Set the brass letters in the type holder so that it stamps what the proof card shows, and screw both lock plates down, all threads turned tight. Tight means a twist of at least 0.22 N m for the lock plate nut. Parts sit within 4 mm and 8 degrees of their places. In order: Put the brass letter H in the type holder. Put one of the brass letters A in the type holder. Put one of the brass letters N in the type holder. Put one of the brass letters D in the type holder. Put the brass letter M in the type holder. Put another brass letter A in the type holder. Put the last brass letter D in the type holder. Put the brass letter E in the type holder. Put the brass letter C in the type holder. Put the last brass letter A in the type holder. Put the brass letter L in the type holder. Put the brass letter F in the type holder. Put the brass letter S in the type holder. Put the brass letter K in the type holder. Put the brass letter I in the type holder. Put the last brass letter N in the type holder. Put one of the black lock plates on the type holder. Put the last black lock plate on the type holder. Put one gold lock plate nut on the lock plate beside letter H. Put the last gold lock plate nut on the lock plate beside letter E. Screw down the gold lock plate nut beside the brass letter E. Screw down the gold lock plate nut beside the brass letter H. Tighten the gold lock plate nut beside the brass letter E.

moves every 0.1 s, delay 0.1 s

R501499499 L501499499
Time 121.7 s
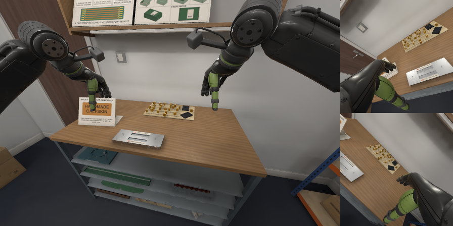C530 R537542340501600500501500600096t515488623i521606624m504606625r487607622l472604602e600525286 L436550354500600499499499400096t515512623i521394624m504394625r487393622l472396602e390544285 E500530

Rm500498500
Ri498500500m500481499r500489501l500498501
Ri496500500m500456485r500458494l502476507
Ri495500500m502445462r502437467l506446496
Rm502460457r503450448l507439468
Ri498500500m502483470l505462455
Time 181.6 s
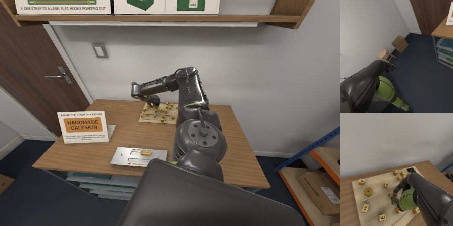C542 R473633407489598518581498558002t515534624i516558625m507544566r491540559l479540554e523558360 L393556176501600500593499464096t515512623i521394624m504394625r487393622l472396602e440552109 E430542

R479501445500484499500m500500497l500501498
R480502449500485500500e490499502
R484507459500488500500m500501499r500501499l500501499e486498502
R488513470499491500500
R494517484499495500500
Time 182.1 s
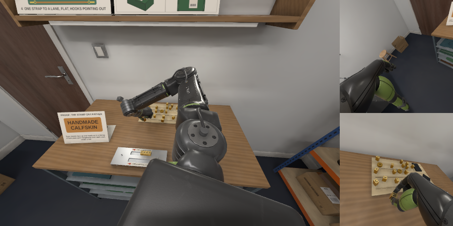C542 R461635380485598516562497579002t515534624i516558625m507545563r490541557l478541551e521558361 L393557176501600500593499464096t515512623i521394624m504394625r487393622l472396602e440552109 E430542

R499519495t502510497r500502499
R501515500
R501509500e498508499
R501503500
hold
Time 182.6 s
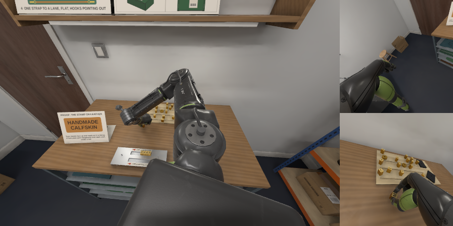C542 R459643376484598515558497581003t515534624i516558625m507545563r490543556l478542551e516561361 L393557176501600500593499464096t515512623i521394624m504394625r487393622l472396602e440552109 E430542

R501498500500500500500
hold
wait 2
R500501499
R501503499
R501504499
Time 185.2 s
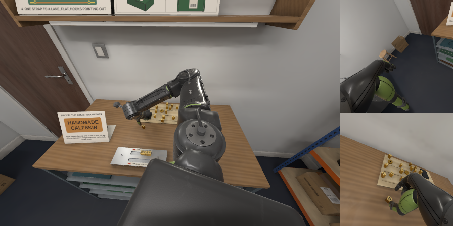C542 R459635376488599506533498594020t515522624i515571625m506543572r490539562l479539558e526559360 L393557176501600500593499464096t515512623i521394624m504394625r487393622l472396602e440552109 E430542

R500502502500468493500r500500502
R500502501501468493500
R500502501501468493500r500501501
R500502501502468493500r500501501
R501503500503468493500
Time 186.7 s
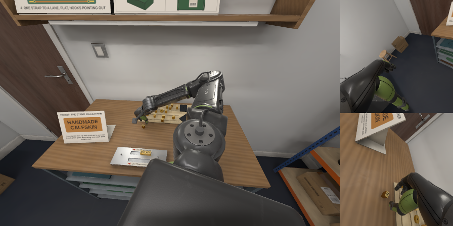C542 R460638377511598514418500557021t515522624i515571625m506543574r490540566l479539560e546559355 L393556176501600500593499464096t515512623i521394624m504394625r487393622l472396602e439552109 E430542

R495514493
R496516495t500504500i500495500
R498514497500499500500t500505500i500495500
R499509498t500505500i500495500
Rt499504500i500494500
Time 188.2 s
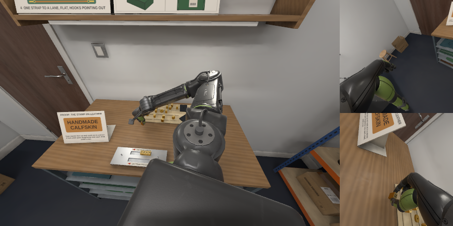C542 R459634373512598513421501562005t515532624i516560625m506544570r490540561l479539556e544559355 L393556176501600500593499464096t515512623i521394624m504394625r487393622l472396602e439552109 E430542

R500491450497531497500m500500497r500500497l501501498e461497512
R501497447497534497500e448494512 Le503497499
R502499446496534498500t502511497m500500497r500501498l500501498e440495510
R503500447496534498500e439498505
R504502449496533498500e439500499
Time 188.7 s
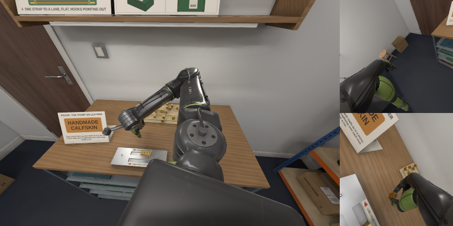C542 R460631345518598497469508595005t515532624i516560625m506544565r491540558l479541553e524558360 L393557176501600500593499464096t515512623i521394624m504394625r487393622l472396602e440552109 E430542

R504505452496530498500m500501498r499501499l500501499
R502511466497522499500
R501516482498512499500
R501514493499505499500r500502499l500500499
R502509498
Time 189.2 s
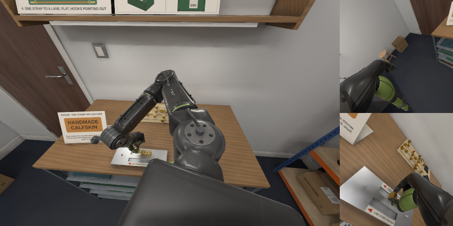C542 R461637327516598486508513599006t515532624i516560625m506545563r490541557l478542552e501560360 L393557176501600500593499464096t515512623i521394624m504394625r487393622l472396602e440552109 E430542

R501504500
hold
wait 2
R502501500499501499500
R503503500499501498500
R503504501500501498500
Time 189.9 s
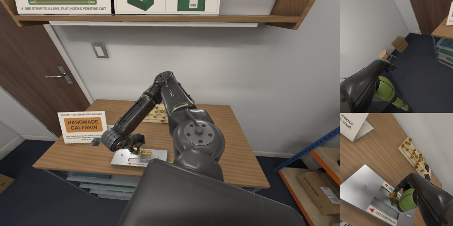C542 R461639327517597485509513599006t515532624i516560625m506545563r490543556l478542551e500562359 L393557176501600500593499464096t515512623i521394624m504394625r487393622l472396602e440552109 E430542

R502503501
R501502501500500499500
R501501501
R501500502
R501500502502500500500
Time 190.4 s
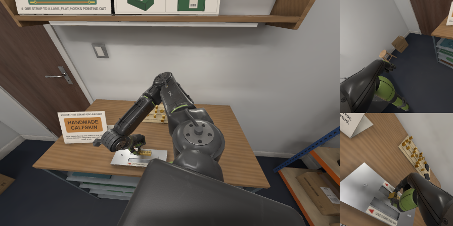C542 R461640327520597485510513599006t515532624i516560625m506545563r490543556l478542551e499563359 L393557176501600500593499464096t515512623i521394624m504394625r487393622l472396602e440552109 E430542

R502501500505500500500
R502502498507500500500
R501502496509500499500
R502502496509500499500
R502501497506500500500
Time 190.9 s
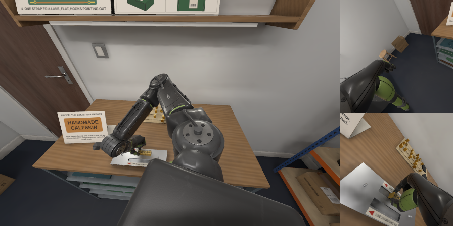C542 R462641327520598494510503599006t516532624i516560625m506545563r490543556l478542551e494564357 L393557176501600500593499464096t515512623i521394624m504394625r487393622l472396602e440552109 E430542

R501500498
hold
R501500499500500500500
hold
Rt501506499i501494499
Rt500499500i500499500
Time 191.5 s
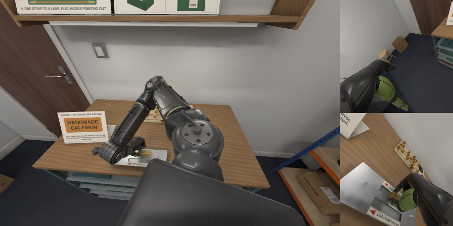C542 R462642326521598500510498599006t516532624i516560625m506545563r490543556l478542551e490566356 L393557176501600500593499464096t515512623i521394624m504394625r487393622l472396602e440552109 E430542

Rt500497500i500502500
Rt500495500i500503499
R501496500t500491500i500510499m500500502r500499502l500499501
R501490500t500493500i499511499m500500504r500497503l501497503
R500485509500502501500i499507500m500500506r500499505l501498505
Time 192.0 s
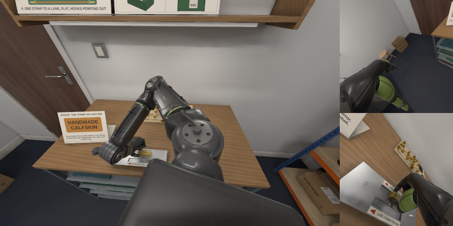C542 R462641326521598500510498599014t516527624i516565625m506545563r490543556l478541551e491565356 L393557176501600500593499464096t515512623i521394624m504394625r487393622l472396602e440552109 E430542

R499482524500504502500i499501500m500500506r500499503
R499485538500507502500m500500506r500500502l500500502e530485509
R498491548500509503500m500499505r500500502l500500502e532488507
R497496554501510504500r500500502e533493506
R496499558501511504500r500500502e529496504
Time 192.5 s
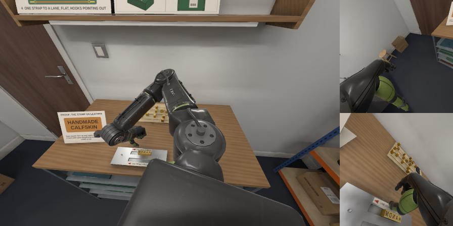C542 R461634341517598498520498598021t515522624i515572625m506544573r490541561l478539556e503559360 L393556176501600500593499464096t515512623i521394624m504394625r487393622l472396602e440552109 E430542

R496500560501511504500r500500502l501500502e522498502
R496500561502511505500r500500502e516499501
R496501561502512505500r500500502l500500502e509500500
R496501561502512504500e501500500
R496501561502512504500r500499501
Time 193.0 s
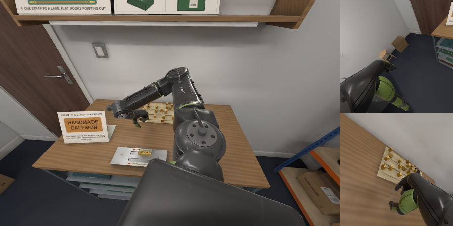C542 R459635374509599497541499591021t515522624i515572625m506543574r490541565l479539559e514558361 L393556176501600500593499464096t515512623i521394624m504394625r487393622l472396602e440552109 E430542

R495501561503512504500
R495501558503511504500
R495501553503510504500
R496500543503508503500
R497500528502506502500
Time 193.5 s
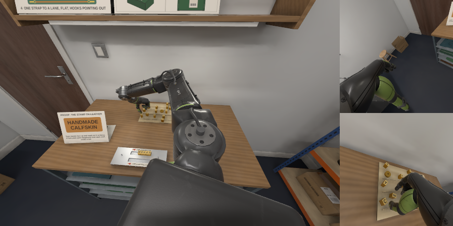C542 R457636406502600498560500580021t515522624i515572625m506543574r490540566l478539559e507560360 L393556176501600500593499464096t515512623i521394624m504394625r487393622l472396602e440552109 E430542

R498499515
hold
hold
hold
hold
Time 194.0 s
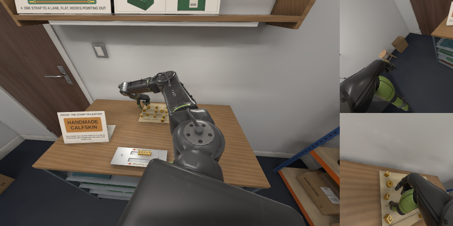C542 R456636415501600500564500577021t515522624i515572625m506543574r490540566l478539559e502562359 L393556176501600500593499464096t515512623i521394624m504394625r487393622l472396602e440552109 E430542

R499508501t500504500i500496500
R497516503501500500500e487504497
R497517502t500504500i500496500e488506497
R498513501t499504500i500496500
R500508499i500496500
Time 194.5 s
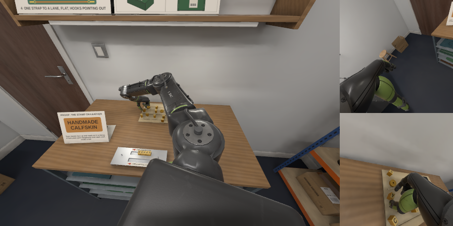C542 R455642416501600501564499577015t516526624i515568625m506543574r490540566l478539559e498564358 L393556176501600500593499464096t515512623i521394624m504394625r487393622l472396602e440552109 E430542

R501502499t500504500i500496500
Rt500504500i500496500
Rt500504500i500496500
R500498499t500504500i500496500
R500497499t500499500i500499500
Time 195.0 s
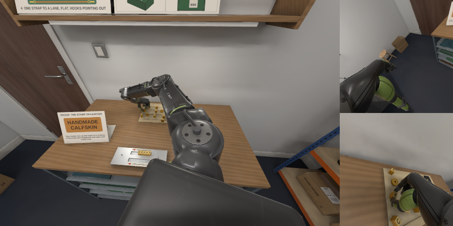C542 R455644416501600501564499577007t515531624i515563625m506543574r490540566l478539559e498565358 L393556176501600500593499464096t515512623i521394624m504394625r487393622l472396602e440552109 E430542

R500492499t501504499i501495499l501500499
R501485499500499500500t501509497i502491497m500500497r500500497l501500497
R501477495500494500500t501512496i502489496
R502473489501487500500m500500497r500500497l501500497
R502479481501478500500t501511497m500500497r500500497l501500497
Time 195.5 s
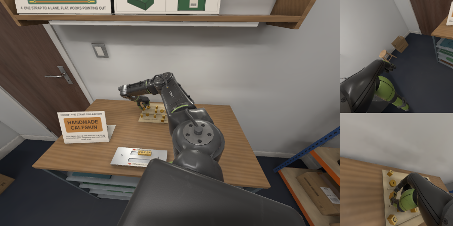C542 R455638415501600501561499579005t515532624i516561625m507544572r490540563l479539557e501562359 L393556176501600500593499464096t515512623i521394624m504394625r487393622l472396602e440552109 E430542

R502488475501471500500m500500497
R502494472501468500500m500500497r500500497l500500498
R502496471501467500500
R501496472502467500500m500500497r500501497l500501498
R501497472502467500500
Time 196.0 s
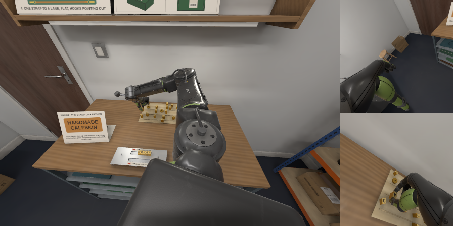C542 R455632402500600503512497599005t515533624i516561625m507544568r491540559l479539554e522559360 L393556176501600500593499464096t515512623i521394624m504394625r487393622l472396602e440552109 E430542

R502498472501467501500
R502498472501467501500m500500497r499501499l500501499
R502498472501467501500
R502499472501467501500
R502499473501467501500m500501499r500501499l500501499
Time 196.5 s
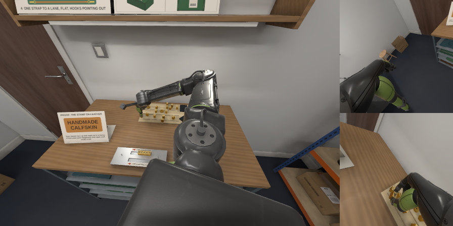C542 R455632387497600506451494587005t515533624i516561625m507544563r490541557l479541552e541559357 L393556176501600500593499464096t515512623i521394624m504394625r487393622l472396602e439552109 E430542

R502499473500467502500e524502489
R502500473500467502500e521503490
R502499473500467501500
R501499475500469501500
R501500477500472502500
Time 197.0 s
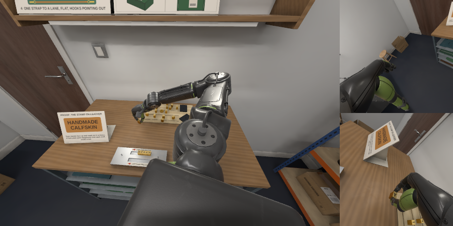C542 R455631372492600504409492541005t515533624i516561625m507545562r490542556l478542551e552559352 L393556176501600500593499464096t515512623i521394624m504394625r487393622l472396602e439552109 E430542

R501500478500473502500
R501499478500472501500
R501499478500472501500
R500499476500469501500
R500499473499467501500
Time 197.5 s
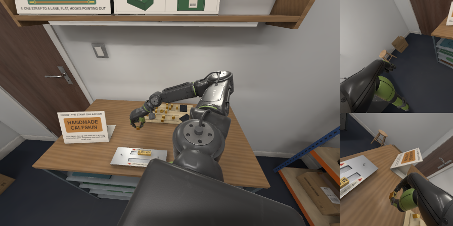C542 R456632359489599499401489490005t515533624i516561625m507545562r490542556l478542551e553558352 L393556176501600500593499464096t515512623i521394624m504394625r487393622l472396602e439552109 E430542

R500499472499466502500
R501500473499466502500
R501500473499467501500
R500500473499467501500
R500501473499467501500
